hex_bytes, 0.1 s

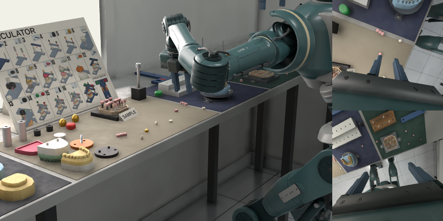R 379 262 1990, 0 100 0, 71 0 70, 110. L 52 470 1636, 13 97 21, 86 0 -52, 32. Base. Camera 553, 0 31 95, 100 0 0

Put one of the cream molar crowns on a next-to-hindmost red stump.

8008008008008008000007648107E67B78418D6B56800800800
